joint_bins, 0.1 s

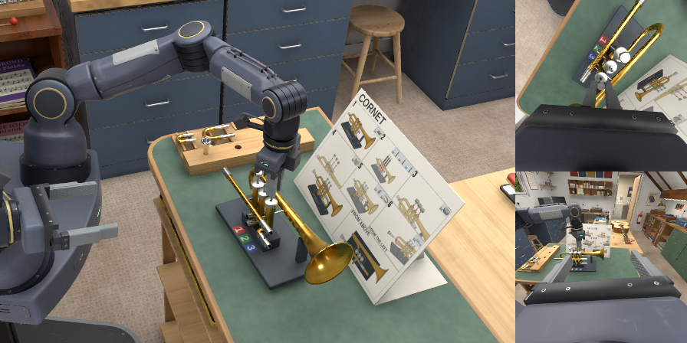R joints 39 -38 -15 137 65 72 59, 292 -264 398, 86 48 -15, 50 -86 13, 110. L joints 9 67 68 65 -72 97 -155, 567 55 191, 0 0 -100, 43 90 0, 15. Torso joints 575. Base. Camera 542 -982 1130, -1 76 -65, 99 7 7

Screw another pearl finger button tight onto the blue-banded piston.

128 128 128 128 128 128 128 255 129 125 125 131 131 124 166 70 128 128 128 128
